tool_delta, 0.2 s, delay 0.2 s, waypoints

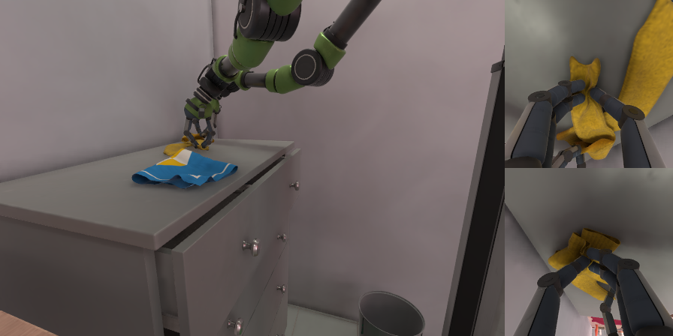R -198 108 1013, -23 94 -26, 93 14 -33, 0, tips 0 -7 147, 12 5 147, -12 5 147. L -182 129 877, -5 99 9, -98 -3 -22, 6, tips 0 10 146, 12 -14 145, -12 -12 147. Base. Camera 328, 0 24 97, 100 2 0

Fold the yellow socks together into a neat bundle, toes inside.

R500500500502500500500t500512494i500492496m500492496 L501498504499500500494t500491500i500505501m500508500 B500500500
